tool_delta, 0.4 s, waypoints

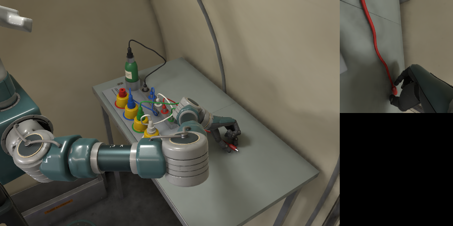R 215 781 693, 49 73 -47, 70 -1 72, 14, tips 13 26 124, 15 67 125, 7 44 74, -10 41 66, -21 39 60. Base. Camera 794, 0 67 74, 100 0 0

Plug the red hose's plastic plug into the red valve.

R501500504500500500486t503519495i503483495m500500497r500500497l500500497 B500500500
